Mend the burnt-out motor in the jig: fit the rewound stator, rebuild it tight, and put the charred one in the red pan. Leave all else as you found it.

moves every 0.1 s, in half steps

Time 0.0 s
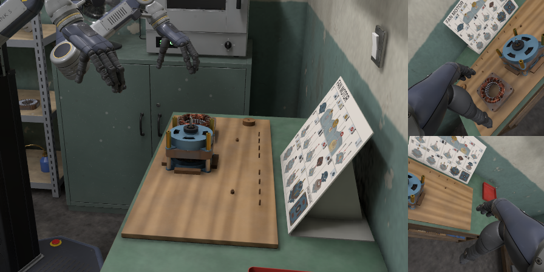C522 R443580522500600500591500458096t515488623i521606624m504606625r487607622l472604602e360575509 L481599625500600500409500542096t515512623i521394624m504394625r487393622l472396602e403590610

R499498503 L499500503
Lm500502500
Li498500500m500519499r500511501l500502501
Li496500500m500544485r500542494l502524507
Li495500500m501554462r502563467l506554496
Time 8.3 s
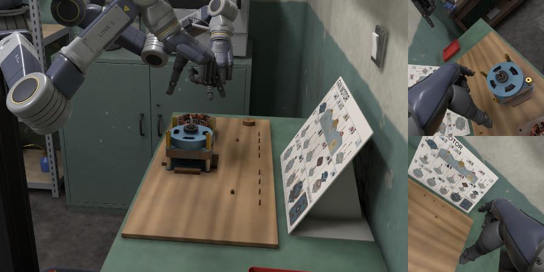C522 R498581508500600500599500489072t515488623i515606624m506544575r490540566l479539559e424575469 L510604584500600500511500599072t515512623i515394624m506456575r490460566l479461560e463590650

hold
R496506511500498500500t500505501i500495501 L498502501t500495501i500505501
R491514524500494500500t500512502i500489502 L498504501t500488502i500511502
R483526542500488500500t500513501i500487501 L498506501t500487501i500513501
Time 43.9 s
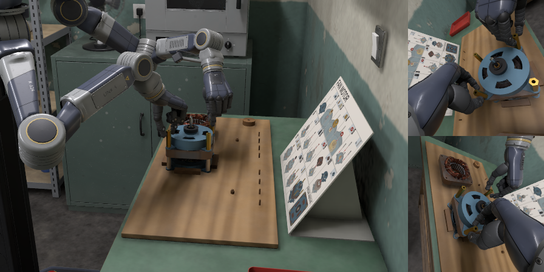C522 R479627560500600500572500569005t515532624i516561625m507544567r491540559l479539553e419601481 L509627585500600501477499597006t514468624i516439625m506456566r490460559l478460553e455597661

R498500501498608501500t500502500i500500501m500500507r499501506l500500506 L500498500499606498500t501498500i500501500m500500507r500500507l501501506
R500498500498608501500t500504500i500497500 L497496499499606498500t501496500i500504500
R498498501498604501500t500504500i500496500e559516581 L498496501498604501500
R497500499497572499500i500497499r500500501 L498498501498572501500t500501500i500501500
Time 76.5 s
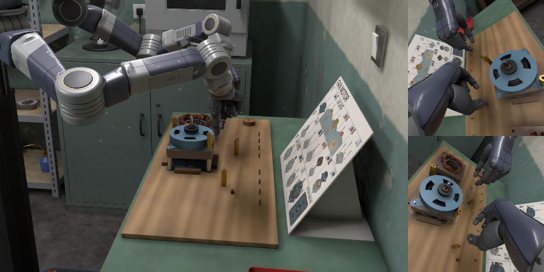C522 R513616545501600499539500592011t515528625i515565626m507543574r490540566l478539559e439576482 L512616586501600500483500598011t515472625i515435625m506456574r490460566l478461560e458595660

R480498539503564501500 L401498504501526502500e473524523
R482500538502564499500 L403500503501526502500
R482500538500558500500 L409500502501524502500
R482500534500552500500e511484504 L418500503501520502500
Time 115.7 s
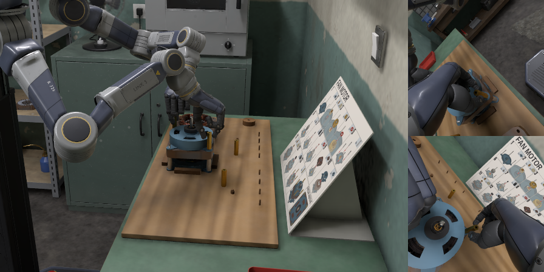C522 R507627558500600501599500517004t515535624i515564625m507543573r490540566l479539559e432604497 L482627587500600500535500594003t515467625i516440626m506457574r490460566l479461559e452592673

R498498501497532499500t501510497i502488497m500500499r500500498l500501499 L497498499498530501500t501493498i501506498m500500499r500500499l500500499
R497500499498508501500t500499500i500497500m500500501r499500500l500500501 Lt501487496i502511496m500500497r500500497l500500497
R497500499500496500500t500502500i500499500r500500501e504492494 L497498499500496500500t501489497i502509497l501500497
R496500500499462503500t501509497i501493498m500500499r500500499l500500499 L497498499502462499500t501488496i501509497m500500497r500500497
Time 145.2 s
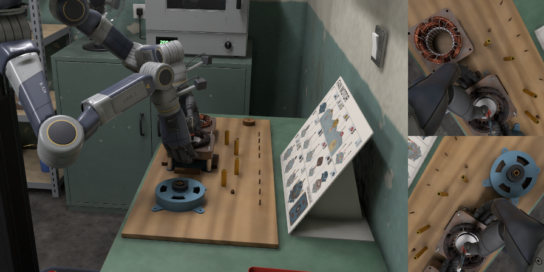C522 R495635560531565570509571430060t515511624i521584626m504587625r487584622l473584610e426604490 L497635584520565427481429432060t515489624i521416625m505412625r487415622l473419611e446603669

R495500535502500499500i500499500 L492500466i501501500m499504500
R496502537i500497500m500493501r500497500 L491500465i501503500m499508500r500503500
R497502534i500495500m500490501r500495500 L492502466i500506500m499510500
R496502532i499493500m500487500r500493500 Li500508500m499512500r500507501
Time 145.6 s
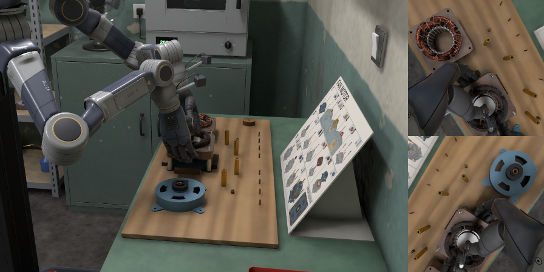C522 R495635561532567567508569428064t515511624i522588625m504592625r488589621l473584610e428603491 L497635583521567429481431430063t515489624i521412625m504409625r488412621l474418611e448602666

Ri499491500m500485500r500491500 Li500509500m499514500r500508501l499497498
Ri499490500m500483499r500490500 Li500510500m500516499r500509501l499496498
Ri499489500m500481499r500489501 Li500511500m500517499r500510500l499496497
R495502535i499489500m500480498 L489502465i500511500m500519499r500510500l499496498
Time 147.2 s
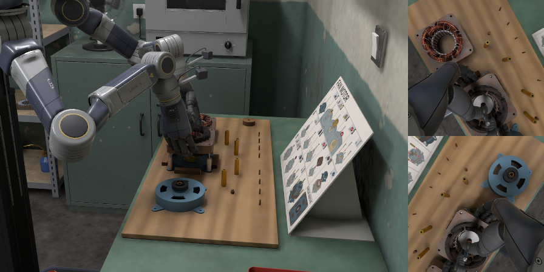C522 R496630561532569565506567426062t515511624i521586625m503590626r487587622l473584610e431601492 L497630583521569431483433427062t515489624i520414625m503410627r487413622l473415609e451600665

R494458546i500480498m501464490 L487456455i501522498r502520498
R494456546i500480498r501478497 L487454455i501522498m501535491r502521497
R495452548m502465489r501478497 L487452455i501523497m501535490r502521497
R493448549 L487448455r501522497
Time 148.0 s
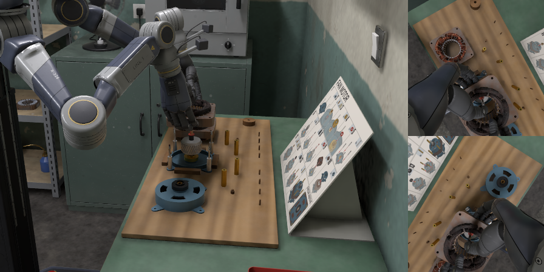C522 R496610560532569565506567426058t515511624i521581625m504586625r488584622l473584610e438594492 L498611584521569431482433428057t515489624i521419625m504415625r488417622l473415609e457593663

R493440544r501479496 L486440458
R495448544 L488448457i500518498
R496460545i499484499 L488458457
R494472546r501480497 L486472458i500517498
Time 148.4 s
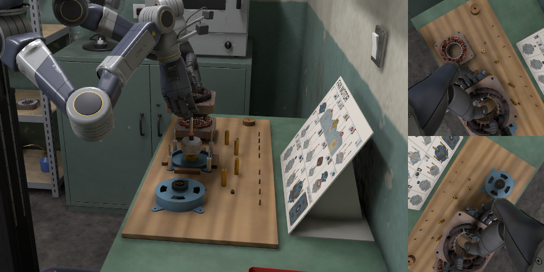C522 R496602560532569565506567426057t515511624i521581625m504585625r488583621l473584610e442589493 L498602584521569431482433428056t515489624i521420625m504416625r488419621l473415609e461589661

Ri499485499 Li499516499r501517497
L488490457
Ri499486499 L488490457
Li500516498
Li500515498r501516497
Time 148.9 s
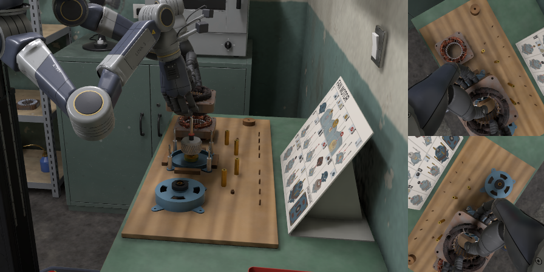C522 R496601560532569565506567426057t515511624i521581625m504585625r488583621l473584610e442589493 L498602584521569431482433428056t515489624i521420625m504416625r487419621l473415609e461588661

Ri499486499
Li500514499r501516498 B500498500
Ri499487499r501480498 Lr501515498
Li500514499 B501497500
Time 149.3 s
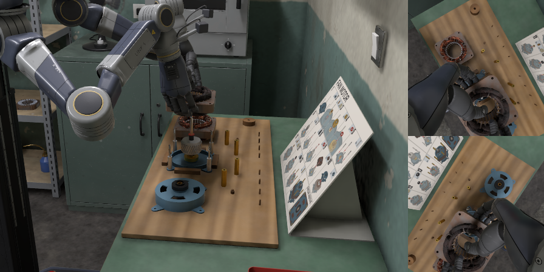C522 R496601559532569565506567426057t515511624i521581625m504585625r488583622l473584610e442589493 L497602584521569431482433428057t515489624i521419625m504415625r487418621l473415609e461588661

Rr501481498 Li500514499 B501496500
Li500513499 B501496500
Ri498488500 Lr501515498 B501496500
B501495500
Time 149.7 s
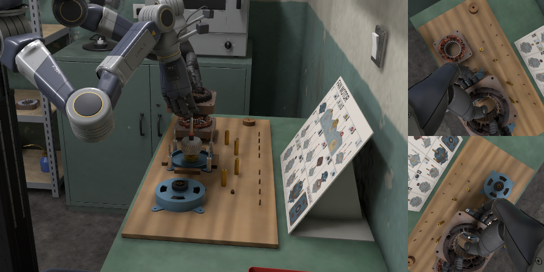C522 R496602557532569565506567426058t515511624i521582626m504586625r487583622l473584610e442589491 L498602582521569431482433428057t515489624i521419625m504415625r487418621l473415609e461588659

Li500512499r501514498 B501494500
B501493500
Ri499488499r501481497 Lr501514499 B501493500
B501492500
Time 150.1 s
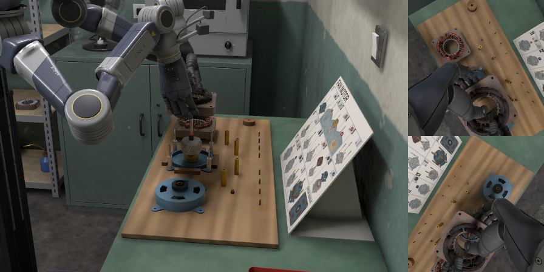C522 R496602554532569565506567426058t515511624i521582626m504586625r487583622l473584610e442589488 L498602578521569431482433428057t515489624i521419625m504415625r487418621l473415609e461588656

Li499512499 B502492500
B502492500
Ri499489499 Li500512499 B502491500
Ri499489498 Lr501514499 B501490500
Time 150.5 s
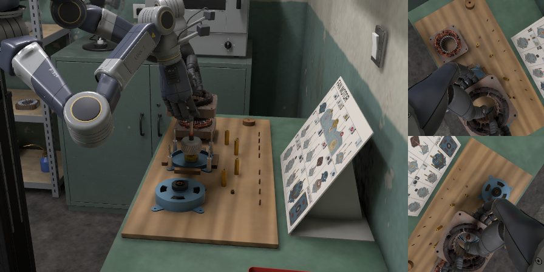C522 R497602551532569565506567426058t515511624i521581626m504586625r487583622l473584610e443589484 L498602575521569431482433428058t515489624i521418625m504414625r487417622l473415609e462588652

Li500512499 B501490500
B502491499
Lr501514498 B502490499
Li500511499 B502490500
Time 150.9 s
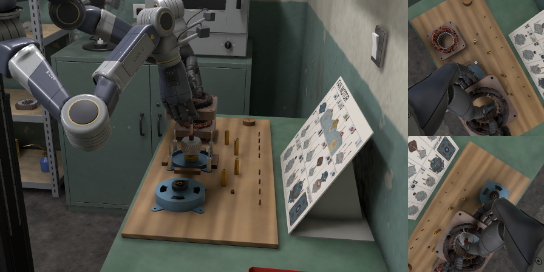C522 R497602546532569565506567426057t515511624i521581625m504585625r487583622l473584610e443589480 L498602570521569430482433428058t515489624i521418625m504414625r487417622l473415609e462588647

Ri500490500 B502490500
B502490500
B502489500
Ri499490500r501482497 B502489500
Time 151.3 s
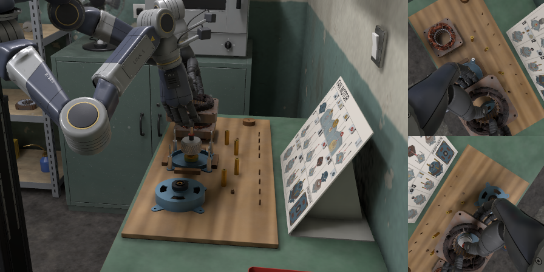C522 R497602541532569565506567426058t515511624i521582625m504586625r487583622l473584610e443589475 L499602565521569430482433428058t515489624i521418625m504414625r487417621l473415609e462588643

Lr501515498 B502489500
B502490500
Ri499491499 B502490500
B502490500
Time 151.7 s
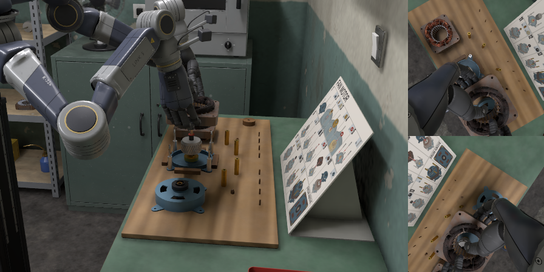C522 R497602537532569565506567426058t515511624i521582625m504586625r487583622l473584610e443589470 L499602560521569431482433428058t515489624i521418625m504414625r487417621l473415609e463588638

B501490500
B501490500
Li500511500 B502490500
Ri499491500 B502491500
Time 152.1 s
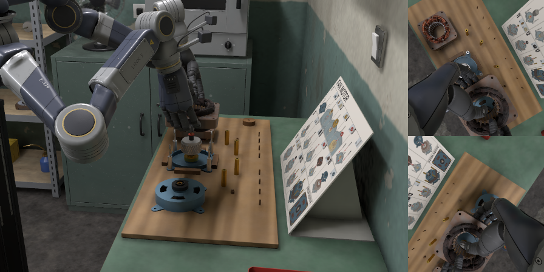C522 R497601532532569566506567426058t515511624i521582625m504586625r487583622l473584610e444589466 L499602556521569431482433428058t515489624i521418625m504414625r487417621l473415609e463588633

B502491500
B502492500
Ri499491500 B501492500
B501493499
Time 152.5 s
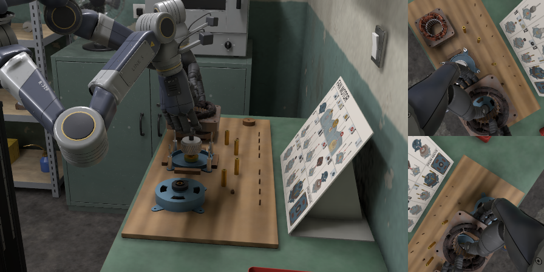C522 R498602528532569565506567426058t515511624i521582626m504586625r487583622l473584610e444589462 L500602552521569430482433428058t515489624i521417625m504414625r488417621l473415609e463588630

Rm500468490r501482496 B501493500
Li500512499 B501494500
B501494500
Rr502482497 B501495500
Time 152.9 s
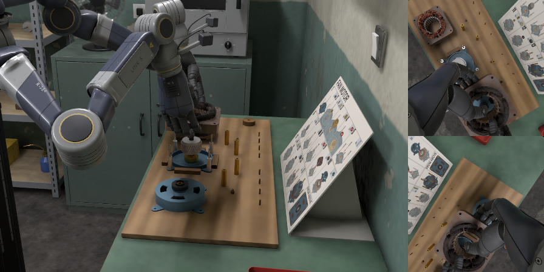C522 R498602526532569565506567426058t515511624i520582626m503586625r487583621l473584610e444589459 L500602549520569430482433428058t515489624i521418625m504414625r488417621l473415609e463588627

Ri500491499 Lr501515499 B501495500
B501496500
Li499512499 B501497500
B500497500
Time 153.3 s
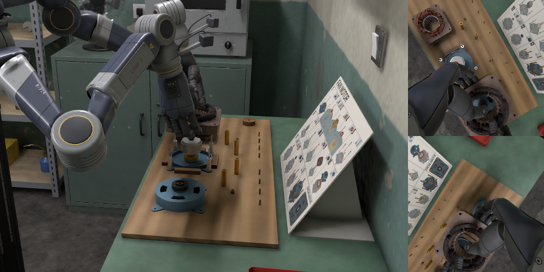C522 R498602524532569565506567426058t515511624i521582625m503586625r487583621l473584610e444589457 L500602548520569430482433428058t515489624i521418625m504414625r488417621l473415609e464588625

hold
B500499500
Rm502468490r503482498 Lr501516499
Li500512499 B501497500
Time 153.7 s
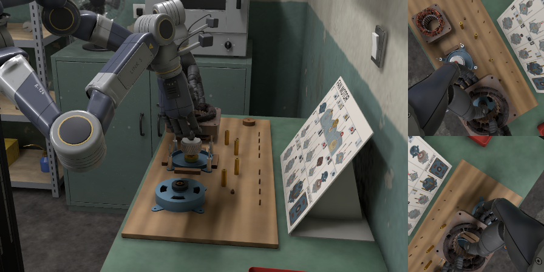C522 R498602523532569565506567426058t515511624i521582625m505586625r488583621l473584610e444589457 L500602547520569430482433428058t515489624i521418625m504414625r487417622l473415609e464588624

B502490500
Rm500467490 B503481500
B505472499
Ri499492500r500481497 Lr501516498 B507464499
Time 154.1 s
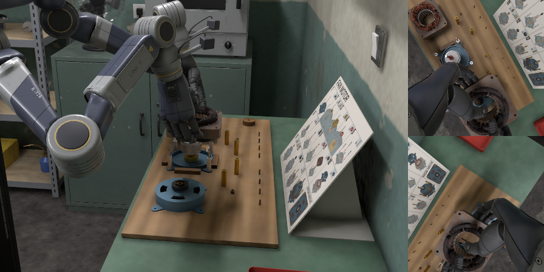C522 R499601514532569565506567426058t515511624i522582625m505586625r489584622l473584610e444589449 L500602538520569430482433428058t515489624i521418625m504414625r487417622l473415609e464588616

B508457499
B509451500
Rm500467490 B510446500
B510442500
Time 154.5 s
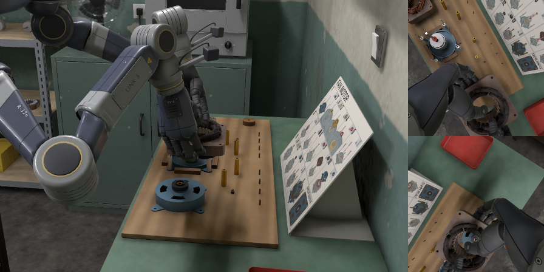C522 R500602494532569565506567426058t515511624i522582625m505586625r488584621l473584610e446589427 L502602518520569430482433428058t515489624i521418625m504414625r487417622l473415609e466588595

B511438499
Ri498491500m500467490 Lm502533489 B512435499
Rr500480497 Li500512500 B512434499
B511435499
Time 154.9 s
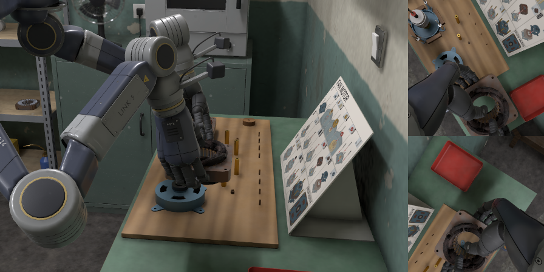C522 R502602465532569565506567426059t515511624i521583625m504586625r487583622l473584610e447589398 L503602488520569430482433428058t515489624i522418625m505414625r488417622l473415609e468588566

Lr500516498 B511437499
B511439499
Ri500490500 Li499512499 B510443500
B509448500
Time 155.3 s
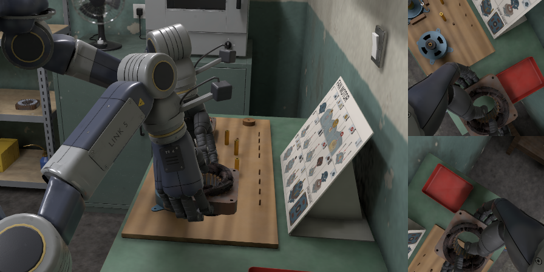C522 R503602434532568565506567426059t515511624i520583626m503586625r487583622l473584610e448589370 L505602457520569430482433428058t515489624i522418626m506414625r489417622l473415609e469588538

Lm499532490 B509454499
Rr502480497 Lr499516497 B508461499
B506469500
Li499512499 B504477500
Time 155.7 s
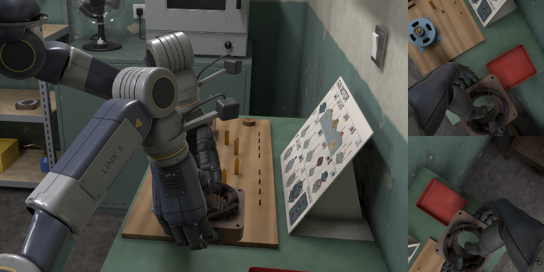C522 R504602418532569565506568426059t515511624i521583626m504586625r487583622l473584610e450589352 L506602441520569431481433428058t515489624i521418626m504414625r488417621l473415609e471588520

Ri500489499 Lr500516498 B502485500
B501493500
hold
hold
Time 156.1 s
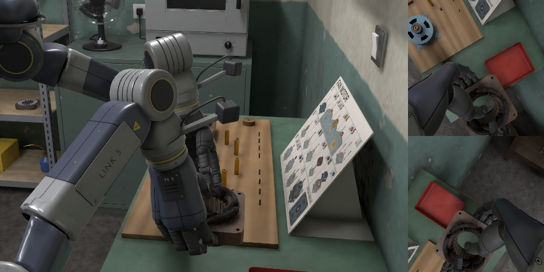C522 R504602415532569565506567426059t515511624i521583625m504586625r487583622l473584610e450589348 L506602438520569430481433428058t515489624i521418626m504414625r487417621l473415609e471588516

hold
hold
Li499512498
Ri499489499
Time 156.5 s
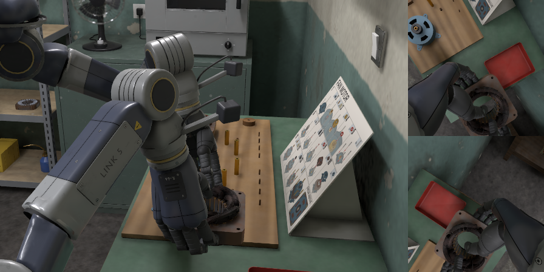C522 R504602415532569565506567426059t515511624i521583625m504586625r487583622l473584610e450589348 L506602438520569430481433428058t515489624i520418625m504414625r487417621l473415609e471588516

hold
Rr501479496 Li500511499
Ri500489499
hold
hold
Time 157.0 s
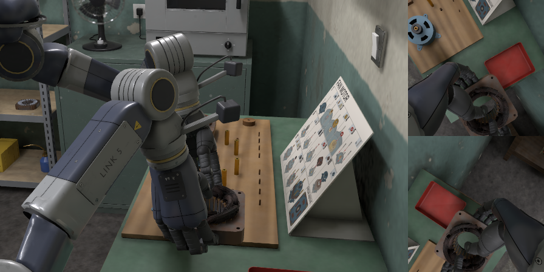C522 R504602415532569565506567426058t515511624i521582625m504586625r487583621l473584610e450589348 L506602438520569430481433428058t515489624i521418625m504414625r487417621l473415609e471588516

R499492544 L491492458i500511500r501516499
R506496545 L497496458
R519502544 L510502457
R534508544 L527510456
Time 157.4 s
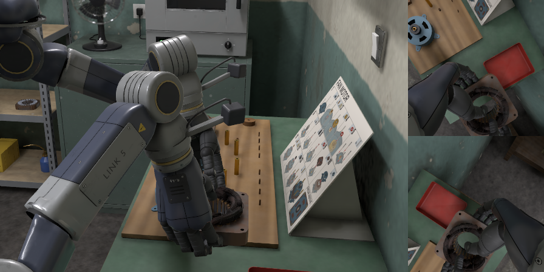C522 R507603414532569565506567426058t515511624i521582625m504586625r487583621l473584610e450589349 L509603438520569430481433428058t515489624i521417625m504414625r487417622l473415609e471588515

R550514546515496495500 L542516456484506498500
R563520545515498495500 L556522454484508498500i500512499
R572524545i499490499 L564526451
R574526546r502480497 L565526450484506498500r501517498
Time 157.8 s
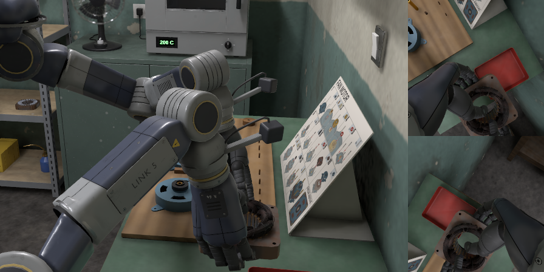C522 R521609414533569565505567426058t515511624i521582625m504586625r487583621l473584610e452589352 L523610438519569430481433429058t515489624i521417625m504414625r487417622l473415609e471589513

R575524548514498496500 L565524450484508498500
R576522550i500491500 L565524450
R571522552515498494500 L563524449483506496500
R563526551 L552528445483506496500
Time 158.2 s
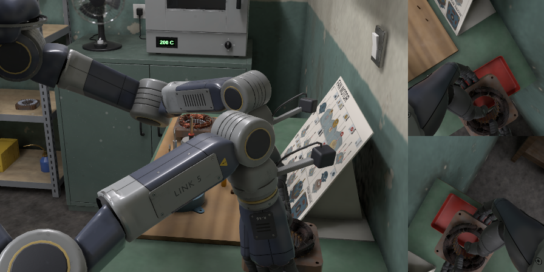C522 R538618414534569564503567426058t515511624i521582625m504586625r488583621l473584610e457586360 L541618437518568429479432429058t515489624i521418625m504414625r487417622l473415609e473588508

R551530552m500468491 L537532445
R531532556 L518534442486506497500
R515528559 L503528442
R504516559i499491500 L490516441
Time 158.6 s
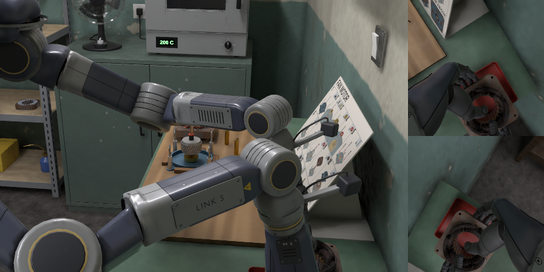C522 R547629413534569564503567426058t515511624i521582625m504586625r488583622l473584610e459587365 L550629437518569429479433429058t515489624i521417625m504414625r487417622l473415609e474589503

R499502559r501480497 L484502442
R498492560i499491499 L484492442
Lr501517497
hold
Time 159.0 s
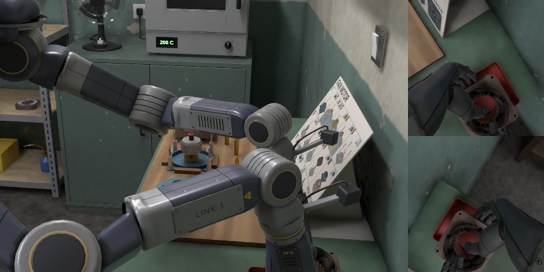C522 R547631413534569563503566425058t515511624i521582625m504586625r487583622l473584610e459588366 L550632437518569430479433429058t515489624i521417625m504414625r487417622l473415609e474590502

Li500512500
hold
R498484560i500491500 L482486443r501517498
R498492560 L482494444
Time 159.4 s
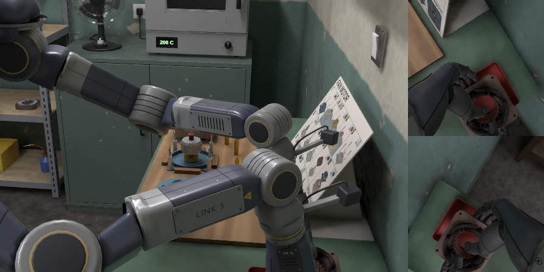C522 R547632413534570563503566425058t515511624i521582625m503586625r487583622l473584610e459588366 L550632437518569430479433429058t515489624i521417626m504414625r488417621l473415609e473590502

R496502561518496492500 L482504444484506498500i499513499
R496512561 L482512444
R498514560i500491499 L482514443484506498500
R498508560 L482510443
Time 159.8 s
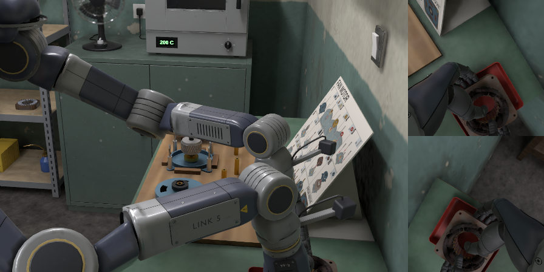C522 R547638413535569564504567426058t515511624i521583625m503586625r487583622l473584610e457591366 L550638437518569430478433429058t515489624i521418626m504414625r488417621l473415609e472592502

R498500560r502480496 L482504444484504498500m500533490
R499496559 L484500444
R499492557 L484496444
R499486557 L484490442484506498500
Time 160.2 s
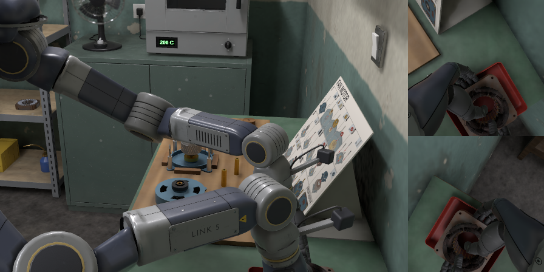C522 R547642414535569564504567426058t515511624i521583625m504586625r487583622l473584610e457593367 L550642437519569430478434429058t515489624i521418626m504414625r488417621l473415609e471594501

Li500512498
hold
R501482558517494495500m501468491
Ri500491500r502481496 Lm500532490
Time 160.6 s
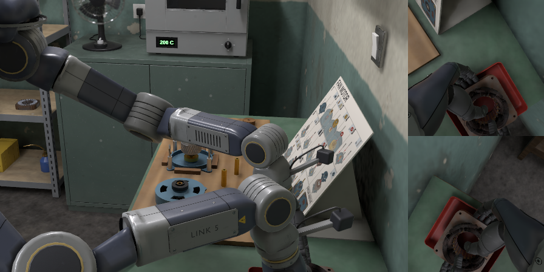C522 R547642414535569564504567426058t515511624i521582625m504586625r488583622l473584610e457593367 L550642437519569430477434428057t515489624i521419625m504415625r488417621l473415609e471594501

hold
R500480555 L483486446i500511499
R498482546r501481497 L485488454
R498482536 L487488464r501516499
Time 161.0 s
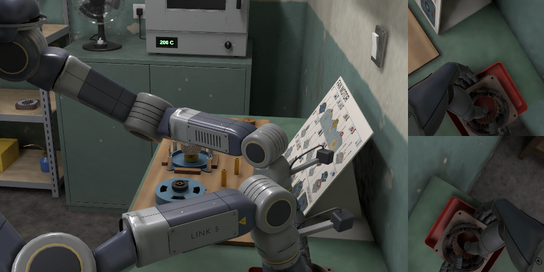C522 R547642413534568564504567426057t515511624i522582625m504585625r488582621l473584610e456593367 L550642437519569430477434429056t515489624i521420625m504416625r487419621l473415609e471594502

R497482528 L489488474i500510500
R495476518r501484497 L491482484i500507500r501512499
R493466505513498494500i499496500r500486497 L494472496m501526491
R492450497i499499500m500475491r500490498 L495454504i500502500
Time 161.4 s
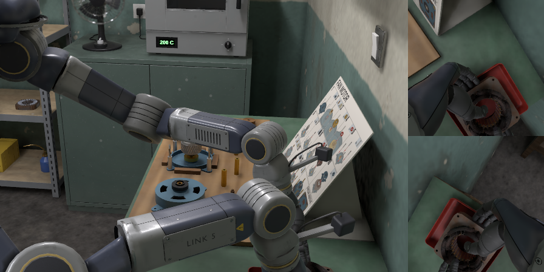C522 R546640411535565567506570429048t515511624i521574625m504574623r489572620l473584610e455594364 L550641440518566427476431432048t515489624i521426625m502425623r488428621l473416609e470595504

R493430499i500505500m500481493r500496499 L495436504i500497500r500502500
R482428488i500507500m500512505r499512502e503480477 L487430514i500492500m500489505r500495501e511478519
R460428487504500500500m500522508r499515502e491490465 L467426514496500502500i500492500m500480508r500488501
R436434488i500503500m500522506r499512502e476506460 L443428514496500502500m500481506r500490500
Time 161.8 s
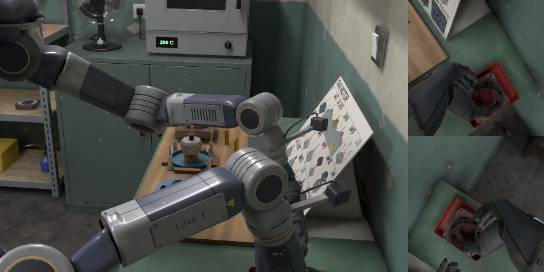C522 R542624410535562570508572431049t515511624i521581625m504570623r488577621l473584610e454592358 L546626441518563425476429434048t515489624i521420625m504432622r488424622l473415609e471592509

R420440491504498500500m500513502e470514461 L422434512496502502500m500486503r499493500
R412446492504498500500m500506501r500502500e467518464 L413442511494502502500
R410448493504498500500e467516469 L412444512494502502500m500495501r500498500
R412448492504498500500 L411446510494502502500
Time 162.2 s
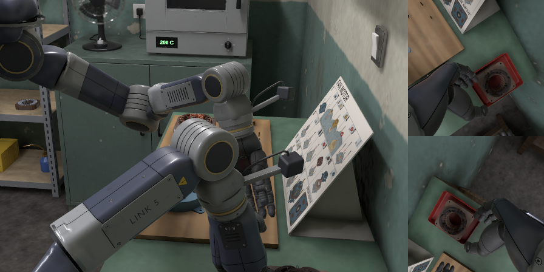C522 R523612408535560572508574433056t515511624i521582625m504582625r487582621l473584610e446596350 L529612444517561423476426437056t515489624i521418625m504418625r487418622l473415609e466595518

R414448492504498500500 L413446510496502502500
R414452493504496500500 L415448511496502502500
R421454493e482500477 L420450511496502502500e493498518
R433462496503498501500e486484469 L434458509496502502500e499482527
